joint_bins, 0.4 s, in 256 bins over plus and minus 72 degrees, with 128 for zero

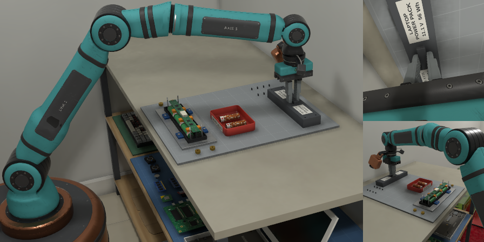R joints 5 31 68 0 81 -109, 957 -71 52, -1 0 -100, -97 -25 1, 15. Camera 541 -1786 898, 3 89 -46, 100 -7 -7

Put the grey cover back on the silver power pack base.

129 122 129 128 133 127 22
